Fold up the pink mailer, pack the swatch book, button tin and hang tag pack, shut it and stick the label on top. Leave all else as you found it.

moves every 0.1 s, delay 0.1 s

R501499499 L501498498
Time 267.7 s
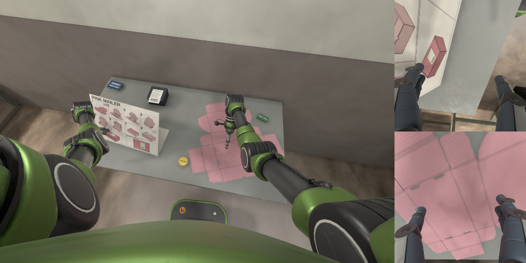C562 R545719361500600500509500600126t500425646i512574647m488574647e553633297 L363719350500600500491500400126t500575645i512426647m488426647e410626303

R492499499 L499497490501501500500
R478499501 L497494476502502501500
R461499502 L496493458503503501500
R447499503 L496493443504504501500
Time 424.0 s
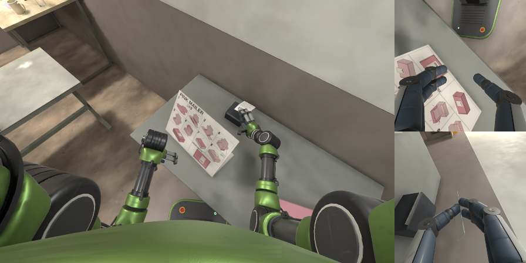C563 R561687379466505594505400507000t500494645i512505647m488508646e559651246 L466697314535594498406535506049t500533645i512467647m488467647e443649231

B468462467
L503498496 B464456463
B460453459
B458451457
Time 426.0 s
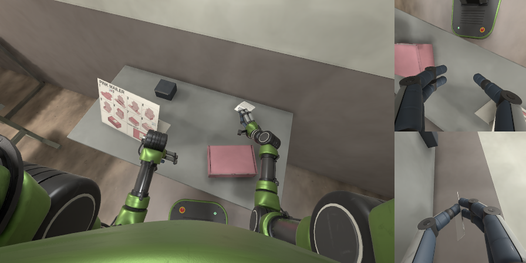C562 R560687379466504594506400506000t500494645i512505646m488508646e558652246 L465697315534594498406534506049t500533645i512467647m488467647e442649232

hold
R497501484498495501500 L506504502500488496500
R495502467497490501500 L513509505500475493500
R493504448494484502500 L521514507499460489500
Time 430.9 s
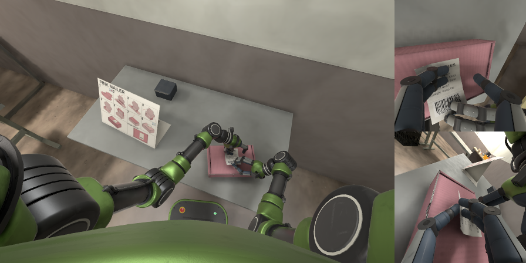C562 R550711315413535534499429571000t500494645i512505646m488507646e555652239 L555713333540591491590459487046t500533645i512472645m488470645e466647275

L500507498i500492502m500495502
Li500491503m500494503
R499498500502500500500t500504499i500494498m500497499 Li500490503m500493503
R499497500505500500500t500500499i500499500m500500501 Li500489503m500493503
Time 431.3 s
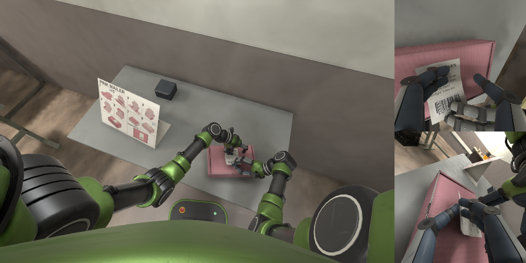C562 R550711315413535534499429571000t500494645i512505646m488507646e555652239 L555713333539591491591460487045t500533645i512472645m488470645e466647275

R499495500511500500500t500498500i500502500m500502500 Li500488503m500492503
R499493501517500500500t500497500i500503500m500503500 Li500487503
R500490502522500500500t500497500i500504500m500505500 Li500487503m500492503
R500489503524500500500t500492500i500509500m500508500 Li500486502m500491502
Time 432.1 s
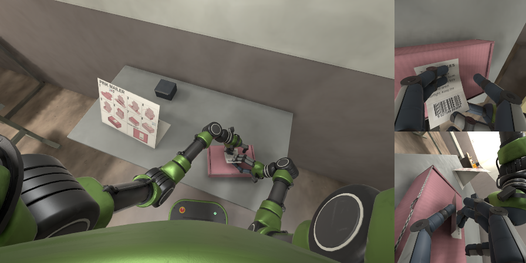C562 R550706317413520544499408540017t500481646i512515647m488515646e551651233 L556712333539591491591460487047t500533645i512470646m488469646e466647276

R499487508524500501500t500501500 Li500484502
R500488509523500501500t500503500 Li500483502m500490503
R500490508522501501500m500501501 Lm500490502
R499490506519501500500t500505500 Li500483502m500490502
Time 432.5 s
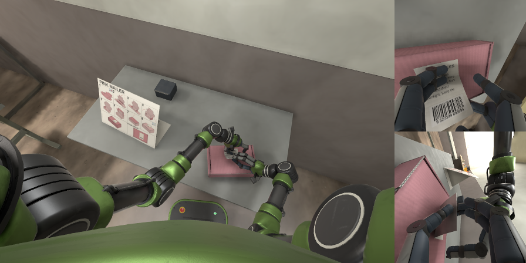C562 R550701320412507548500401514020t500478646i512516647m488515646e549651232 L556712334539591491591460486048t500533645i512469646m488468647e466647276

R499491503515501500500t500506499
R499493500509500500500t500508499 Li500482502
Rt500511498 Lm500490502
Rt500513497 Li500482502
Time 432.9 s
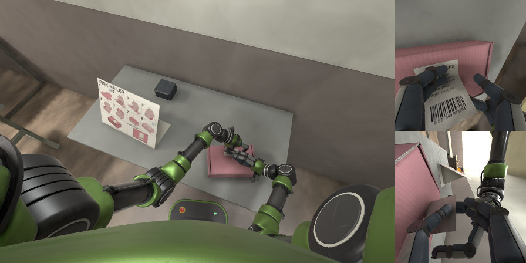C562 R550699322413499549499400496024t500475647i512516647m488516647e548651231 L556712333539591491591460486048t500533645i512469646m488467647e465647275

Rt500507498 Lm500490501
Rt500499500 Li500481502
hold
R503497499499500500500t500491501i500506500m500506500 Lm500490501
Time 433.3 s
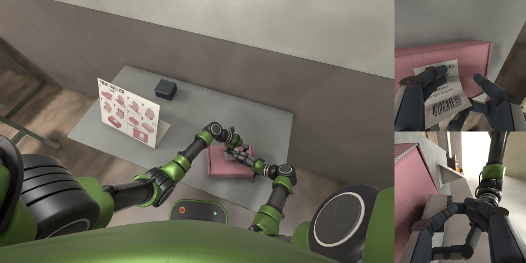C562 R550698322413498549500400495013t500486645i512516647m488516647e548651231 L556712334540591491590460486049t500533645i512468646m488467647e466647276

R511490495497501500500t500484500i500515500m500515499 Li500481502
R524486490492504500500t500478500i500521500m500521500 Li500480502
R540486485486508499500
R555490484481514498500m500510500 Lm500490501
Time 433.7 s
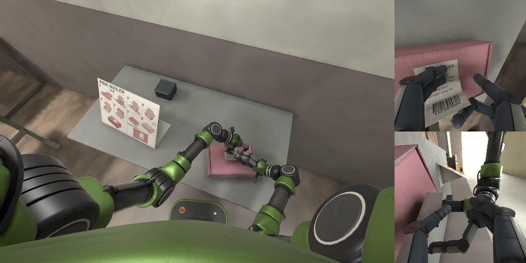C562 R553696320413499550500400498041t500470646i512528647m488528647e547651231 L556712334540591492590459486049t500533645i512468646m488467647e466647275

R566494488478520496500
R572496494476524494500
R574497498475526492500 Li500479502m500490501
R570498500477525492500
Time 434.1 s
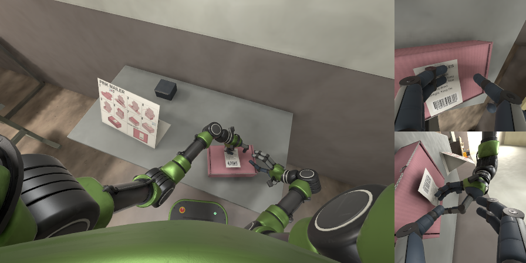C562 R573694317425515564498402521060t500461645i512537647m488538647e546651235 L556712334540591492590459486049t500533645i512468646m488467647e466647276

R560498501481522493500
R545499501486517495500
R526499501491510497500
R511499501496505498500 Li500479502
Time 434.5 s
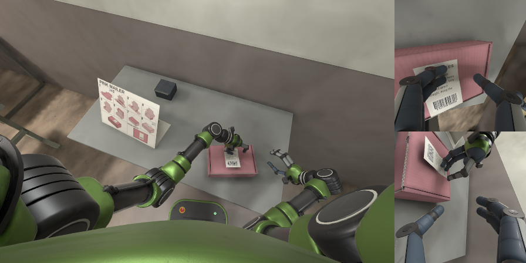C562 R594694317445537575499410543060t500461645i512538647m488538647e551651239 L556712334540591492590459486049t500533645i512468646m488467647e465647275

hold
Li500478501
hold
hold
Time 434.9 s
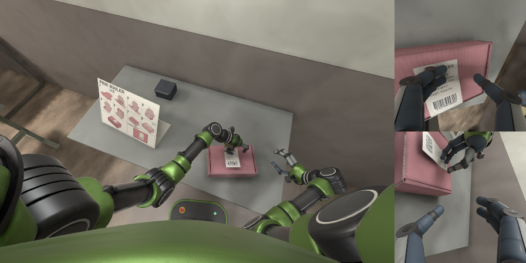C562 R597694317449540576500412547060t500461645i512538647m488538647e552651239 L556712334540591492590459486049t500533645i512467646m488466647e465647275

Lm500491500
hold
R499500501
Li500478502m500492501
Lm500493501
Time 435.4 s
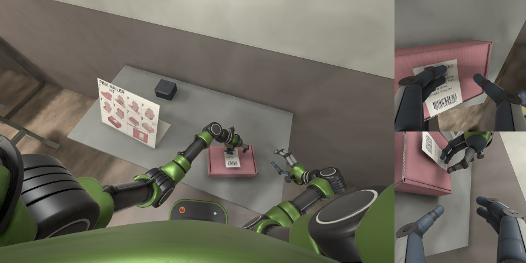C562 R597694317449540576500412547060t500461645i512538647m488538647e551651239 L556712334540591492590459486050t500533645i512467646m488465646e465647275

hold
hold
L496503496m500494501
L496496493
L496495481
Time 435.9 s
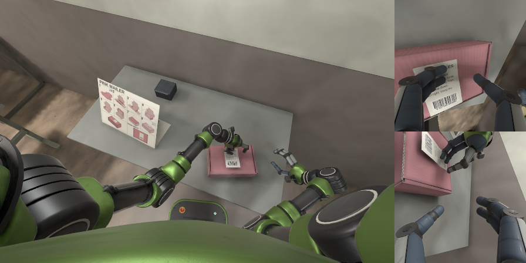C562 R597694318449540576500412547060t500461645i512538647m488538647e551651239 L556712334540591492590459486050t500533645i512467646m488465646e465647275

L496498469m500500501
L497507470i500486500m500505500
L497516478i500491500m500506499
L498518487i500494500m500505499
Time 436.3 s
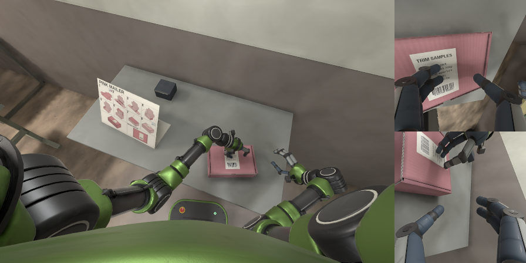C562 R597694317449540576499412547060t500461645i512538647m488538647e551651238 L556710327540591492590459486058t500533645i512455648m488462648e462649269

L498515491i500496501
L499508491i500497502
L499500488i500498502
L500498476i500498502
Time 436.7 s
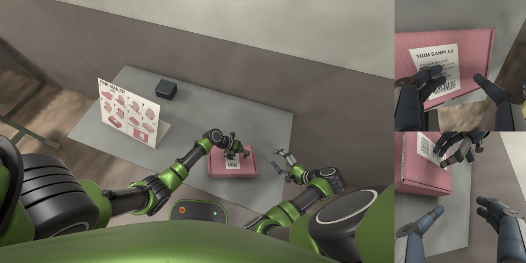C562 R597694317449540576499412547060t500461645i512538647m488538647e552652239 L556711325539592493591461486053t500533645i512461647m488466647e462649268

L500499466i500498502
L499506468i500500501
L498511477i500501501
L497512488i500501500
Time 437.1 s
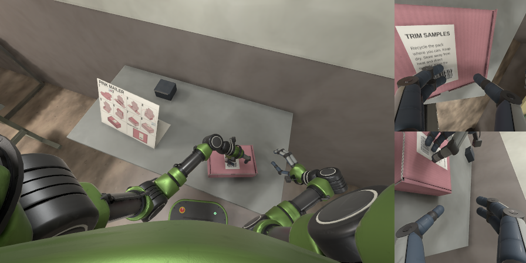C562 R597694317449540576500412547060t500461645i512538647m488538647e551651238 L555711317539592491591460486052t500533645i512462648m488466647e458650264

Li500499501
L498509496i500497501
hold
Li500494502
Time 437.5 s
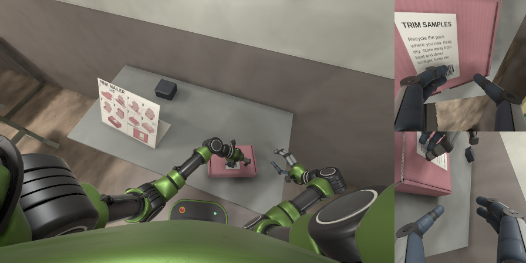C562 R597694317449540576499412547060t500461645i512538647m488538647e552651239 L556713315540591492590459486048t500533645i512469646m488467646e458650263

Li500493502
hold
Li500492502
L500507495502500499500
L499507493510500498500i500491503m500498501
L499507493513500497500
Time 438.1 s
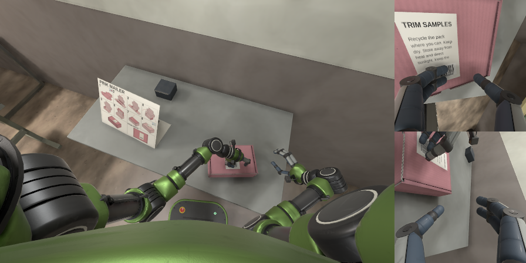C562 R597694317449540576499412547060t500461645i512538647m488538647e552651239 L556713315540592492591460486048t500533645i512469646m488468646e458650263

Li500490502
L498500496
L497488497m500496502
L485478501i500490501
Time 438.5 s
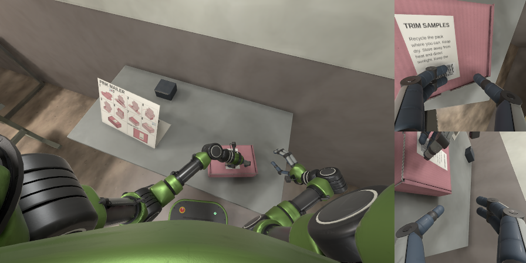C562 R597694318449540576499412547060t500461645i512538647m488538647e552652239 L556713315541591503590460481048t500533645i512468647m488469646e455651259

L467472507500500499500i500495501
L448473513i500504499m500501499
L434476516i500507498
L427478519
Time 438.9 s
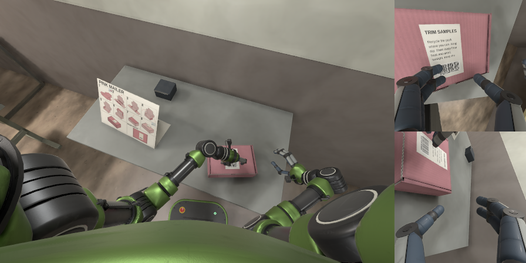C562 R597694317449540576500412547060t500461645i512538647m488538647e551651238 L547705316542591503590459481053t500533645i512460648m488466647e449652254

L424480520
L424480520i500502500
L425480520
L430482518
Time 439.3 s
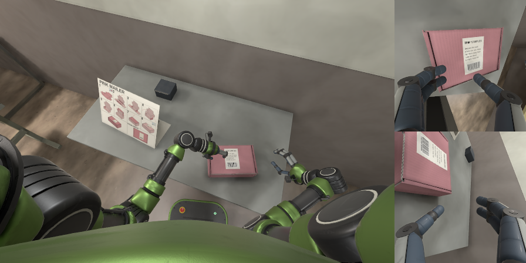C562 R597694317449540576500412547060t500461645i512538647m488538647e552651239 L523698323542590503589459481050t500533645i512466646m488467646e445652247

L439485515
L456489511
L474493506
hold
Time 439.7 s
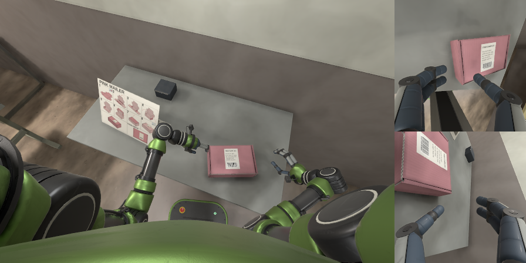C562 R597694317449540576499412547060t500461645i512538647m488538647e552651239 L503693328543590503589459482049t500533645i512467646m488467646e446651245

hold
hold
hold
hold
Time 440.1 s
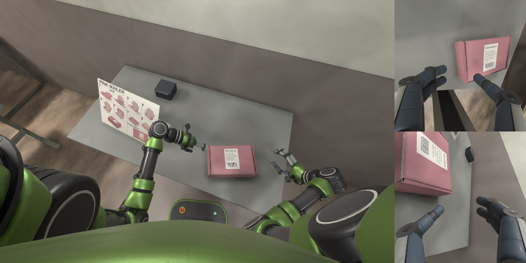C562 R597694317449540576499412547060t500461645i512538647m488538647e552651239 L500692329542591503589459481049t500533645i512467646m488467646e446651246

hold
hold
hold
hold
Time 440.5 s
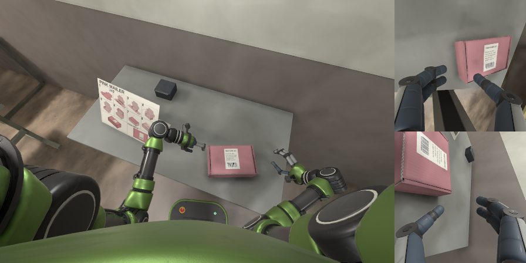C562 R597694317449540576499412547060t500461645i512538647m488538647e552651239 L500692329542591503589459481049t500533645i512467646m488467646e446651246

hold
hold
hold
hold
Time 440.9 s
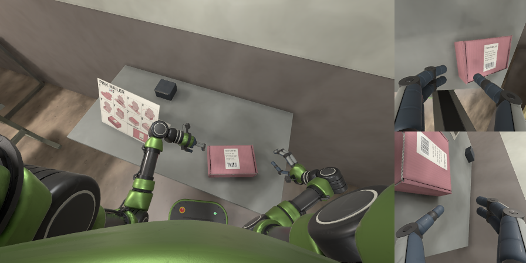C562 R597694317449540576499412547060t500461645i512538647m488538647e552651239 L500692329542591503589459481049t500533645i512467646m488467646e446651246

done
